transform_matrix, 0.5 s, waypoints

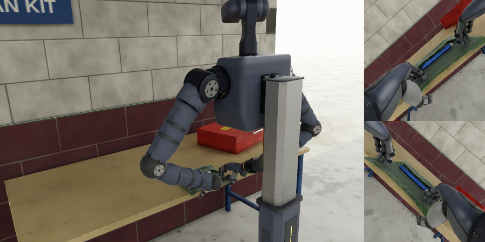R 266 -90 5, 44 9 -90, 88 19 44, 48, tips 15 16 125, 21 79 126, 4 79 126, -13 80 121, -28 82 109. L 267 97 9, 42 -10 -90, -88 21 -43, 43, tips 15 -18 124, 21 -76 125, 4 -76 125, -12 -75 122, -28 -78 110. Base. Camera -714 912 697, 77 -58 -25, -61 -79 -4
right matrix: -0.205 0.876 0.436 0.266 0.979 0.186 0.087 -0.090 -0.005 0.445 -0.896 0.005; gripper: 0.048; thumb: 0.015 0.016 0.125; index: 0.021 0.079 0.126; middle: 0.004 0.079 0.126; ring: -0.013 0.080 0.121; little: -0.028 0.082 0.109
left matrix: -0.237 -0.875 0.421 0.267 -0.971 0.215 -0.101 0.097 -0.002 -0.433 -0.901 0.009; gripper: 0.043; thumb: 0.015 -0.018 0.124; index: 0.021 -0.076 0.125; middle: 0.004 -0.076 0.125; ring: -0.012 -0.075 0.122; little: -0.028 -0.078 0.110
base: 0.000 0.000 0.000

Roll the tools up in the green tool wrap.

right matrix: -0.206 0.837 0.507 0.272 0.979 0.178 0.104 -0.092 -0.003 0.518 -0.855 0.005; gripper: 0.038; thumb: 0.016 0.020 0.124; index: 0.021 0.074 0.125; middle: 0.003 0.076 0.125; ring: -0.013 0.072 0.121; little: -0.027 0.074 0.109
left matrix: -0.238 -0.830 0.505 0.276 -0.971 0.204 -0.123 0.098 -0.001 -0.519 -0.855 0.009; gripper: 0.032; thumb: 0.015 -0.023 0.124; index: 0.021 -0.072 0.125; middle: 0.004 -0.073 0.125; ring: -0.012 -0.072 0.122; little: -0.028 -0.075 0.108
